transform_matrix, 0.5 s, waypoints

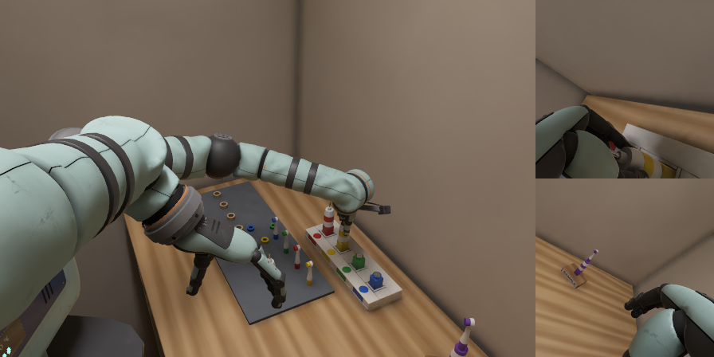R 342 34 1205, 0 0 -100, 100 0 0, 81, tips 13 -10 103, 18 89 104, 3 90 105. L 517 542 899, 0 -1 -100, 8 -100 1, 12, tips 13 -21 104, 13 -55 105, 5 -37 61. Base. Camera 423 -310 1586, -9 84 -54, 99 10 -2
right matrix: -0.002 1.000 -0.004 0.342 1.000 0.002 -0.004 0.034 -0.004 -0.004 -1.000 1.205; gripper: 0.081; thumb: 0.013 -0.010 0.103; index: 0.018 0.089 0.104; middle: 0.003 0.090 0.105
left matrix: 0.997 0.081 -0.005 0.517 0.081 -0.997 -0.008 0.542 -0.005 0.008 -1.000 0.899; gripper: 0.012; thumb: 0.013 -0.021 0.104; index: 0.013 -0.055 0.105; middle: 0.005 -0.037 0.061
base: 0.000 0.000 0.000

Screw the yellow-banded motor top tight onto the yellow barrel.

right matrix: -0.001 1.000 -0.003 0.342 1.000 0.001 -0.004 0.033 -0.004 -0.003 -1.000 1.205
left matrix: 0.614 -0.789 -0.012 0.517 -0.789 -0.614 -0.008 0.540 -0.001 0.014 -1.000 0.899; gripper: 0.000; thumb: 0.014 -0.035 0.100; index: 0.015 -0.042 0.101; middle: 0.005 -0.037 0.056
